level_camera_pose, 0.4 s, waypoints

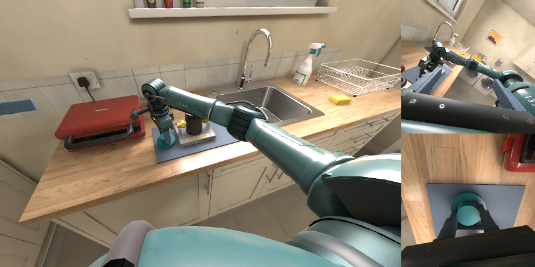R -148 416 435, 0 100 0, -56 0 83, 43. L -307 124 192, 88 7 47, 46 -37 -81, 110. Camera 460, 0 67 74, 100 0 0
R463604359500600500444500583043 L423531298588507547546463419110

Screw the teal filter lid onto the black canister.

R463579359500600500418500557032
